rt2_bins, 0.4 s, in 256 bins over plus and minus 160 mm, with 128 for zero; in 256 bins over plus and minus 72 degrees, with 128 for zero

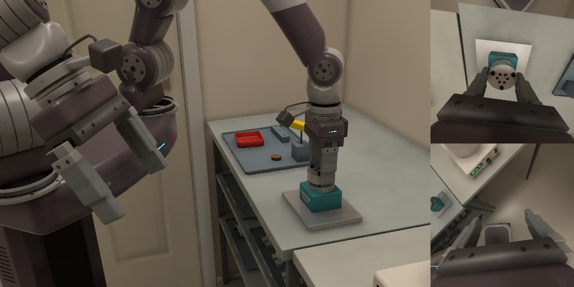R 322 -245 280, 47 11 -87, 8 -99 -8, 94. L 448 224 92, -1 0 -100, -53 85 0, 57. Base. Camera 601 -594 503, -41 83 -38, 91 41 -7

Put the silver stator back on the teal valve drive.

0 128 128 128 128 128 128 0 128 128 124 128 128 127 102 128 128 128
